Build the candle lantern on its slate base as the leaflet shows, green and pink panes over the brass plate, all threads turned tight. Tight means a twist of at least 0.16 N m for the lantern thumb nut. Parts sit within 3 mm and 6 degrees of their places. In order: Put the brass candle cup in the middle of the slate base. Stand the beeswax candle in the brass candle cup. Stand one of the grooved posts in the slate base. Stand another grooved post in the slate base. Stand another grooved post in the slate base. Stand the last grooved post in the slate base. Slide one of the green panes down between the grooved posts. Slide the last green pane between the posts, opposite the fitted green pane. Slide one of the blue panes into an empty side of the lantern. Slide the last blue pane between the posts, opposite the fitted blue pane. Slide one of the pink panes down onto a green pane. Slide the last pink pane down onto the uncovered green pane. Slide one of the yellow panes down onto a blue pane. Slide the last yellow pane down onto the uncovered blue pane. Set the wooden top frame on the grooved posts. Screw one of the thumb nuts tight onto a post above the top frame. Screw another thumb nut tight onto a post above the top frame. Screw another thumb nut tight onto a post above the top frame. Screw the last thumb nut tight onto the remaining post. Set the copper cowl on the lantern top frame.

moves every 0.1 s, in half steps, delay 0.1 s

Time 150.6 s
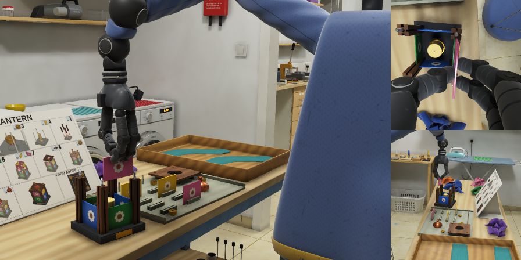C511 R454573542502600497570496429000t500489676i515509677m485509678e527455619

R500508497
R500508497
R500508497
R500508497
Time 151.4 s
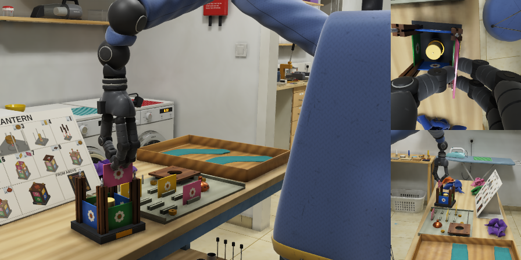C511 R454577542502600497570496429000t500489676i515509677m485509678e525458620

hold
R502514496
R502532496
R500548497e484528505
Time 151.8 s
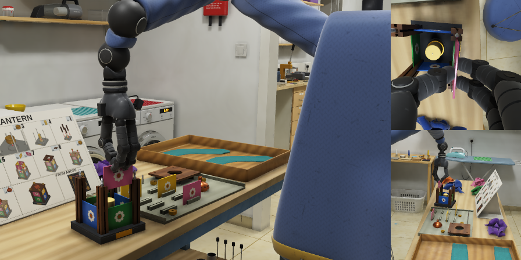C511 R454578542502600497570496429000t500489676i515509677m485509678e525458620

R500552497e484530505
R502542496e487528506
R502530496e491524505
R500514497e495512504
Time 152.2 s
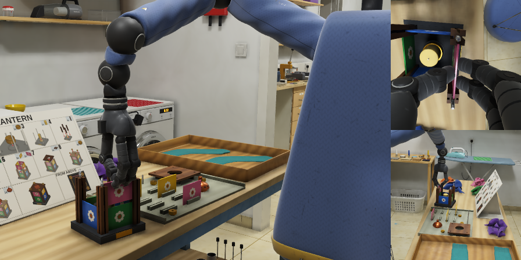C511 R454589542502600497570496429000t500489676i515509677m485509678e521464621

hold
hold
hold
Rt500511496i500492497m500491497
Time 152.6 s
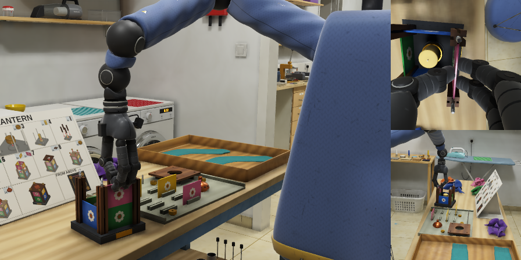C511 R454591542502600497570496429000t500489676i515509677m485509678e521465621

Rt500504499i500497499m500497499
R500498497t500499500i500501500m500501500
Rt500498500i500502500m500502500
Rt500497500i500503500m500503500
Rt500496500i500504500m500504500
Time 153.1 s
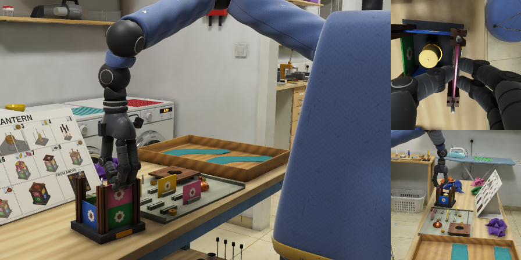C511 R454591542502600497570496429002t500487676i515511678m485511678e521465621

hold
Ri500503500m500504500
Rt500498500
hold
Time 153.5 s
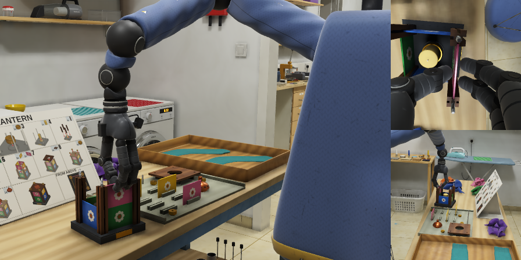C511 R454591542502600497570496429009t500483676i515515678m485515678e521465621

Ri500501500
hold
R500494497
R500478497
R500458497
R502432499
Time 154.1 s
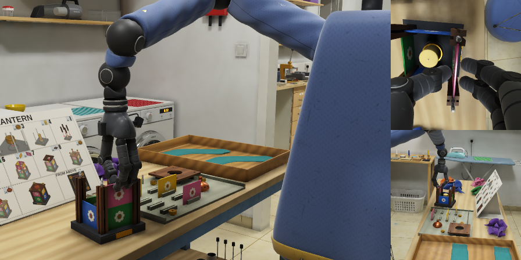C511 R454589542502600497570496429012t500482676i515516678m485516678e521464621

R507418505500498500500
R528438534e550462524
R551474567502496499500
R564506585502496499500
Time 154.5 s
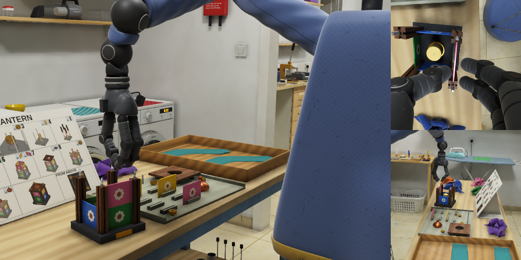C511 R455576543502600496571496430012t500482676i515516678m485516678e528456622

R565522584500496500500
R564530582501496502500e567516567
R563530581503494500500e567514561
R564530579e571516559
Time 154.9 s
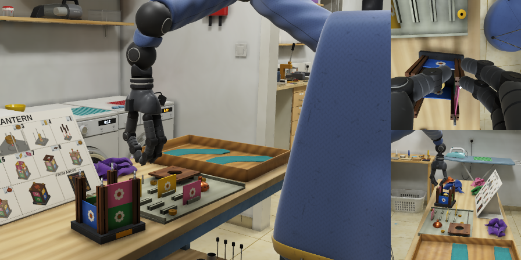C511 R470579563501600497573497432012t500482676i515516678m485516678e543457637

R565532581502496499500
R565530581503496500500
R564530582503496500500e578524555
R562532581503496500500e577524551
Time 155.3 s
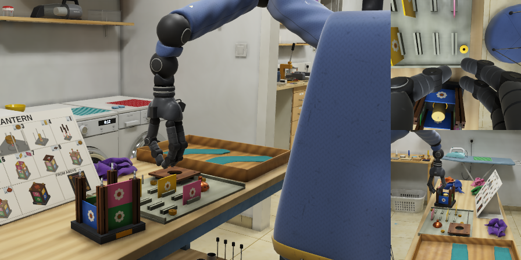C511 R483586581501600498575498434012t500482676i515516678m485516678e559461649

R561536579503494500500e577528548
R558540572e572534545
R550542562502496499500e561536538
R534540542e538532528
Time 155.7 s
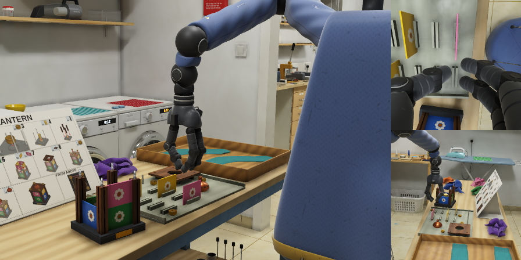C511 R494593596500600499578499437012t500482676i515516678m485516678e575467659

R519534523503498500500
R508520507
hold
hold
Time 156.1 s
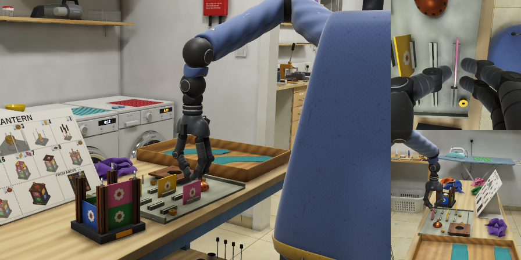C511 R501601605500600500579500438012t500482676i515516678m485516678e580472663

R500496497
hold
hold
R500512497500498500500
R500528497
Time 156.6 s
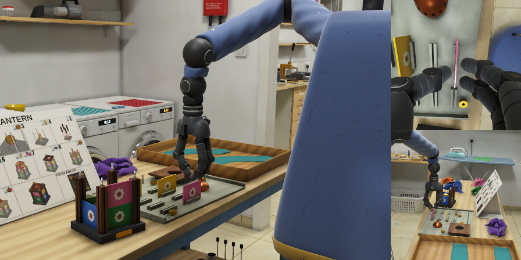C511 R501602605500600500579500438012t500482676i515516678m485516678e580472663

R500536497500498500500
R499530498500498500500
R500518497
hold
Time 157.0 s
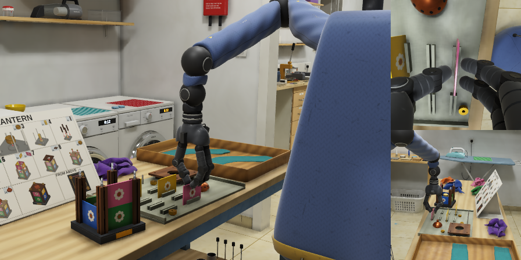C511 R501608605500600500580500439012t500482676i515516678m485516678e578476664

hold
hold
hold
hold
